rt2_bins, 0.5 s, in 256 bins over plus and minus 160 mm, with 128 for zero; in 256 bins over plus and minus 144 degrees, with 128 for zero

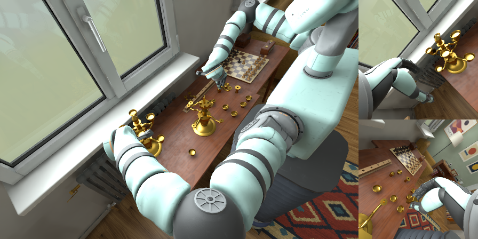R 370 -97 275, -5 -2 -100, 0 -100 2, 7, tips 12 28 104, 20 47 104, 8 47 106. L 414 475 374, -1 0 -100, -100 0 1, 70, tips 12 2 105, 20 -80 105, 5 -80 105. Base. Camera 37 536 909, 46 -41 -79, -76 -64 -11

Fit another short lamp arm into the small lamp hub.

0 135 187 116 128 129 162 255 128 128 128 128 129 129 128 128 128 128 128 128 128 128 128 32 128 128 128 128 128 128 128 128 128 128 128 128
